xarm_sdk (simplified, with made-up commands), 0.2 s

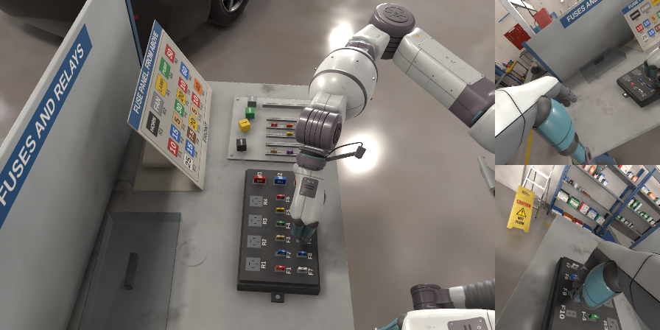R 616 -69 71, 3 10 -99, 25 96 10, 0, tips 21 47 153, 25 67 155, 9 55 79. L 501 248 288, 0 0 -100, -100 0 0, 119, tips 22 14 152, 30 -130 154, 6 -130 154. Camera 740 411 905, 1 -63 -77, -100 -4 1
right.set_servo_cartesian([615.5, -69.0, 71.1, 174.2, 0.1, 165.2])
right.set_gripper_position(0)
right.move_thumb(21.2, 47.2, 152.7)
right.move_index(24.7, 67.4, 155.0)
right.move_middle(8.9, 55.3, 79.3)
left.set_servo_cartesian([501.4, 247.6, 287.8, 180.0, 0.0, -90.0])
left.set_gripper_position(850)
left.move_thumb(21.5, 13.6, 151.9)
left.move_index(29.9, -129.6, 153.6)
left.move_middle(5.8, -130.1, 154.5)

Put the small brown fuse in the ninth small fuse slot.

right.set_servo_cartesian([615.7, -69.0, 66.5, 174.1, 0.1, 165.2])
right.move_thumb(22.4, 55.0, 150.7)
right.move_index(26.6, 58.9, 152.1)
right.move_middle(8.9, 54.8, 79.4)
left.set_servo_cartesian([501.2, 247.5, 287.9, 180.0, 0.0, -90.0])
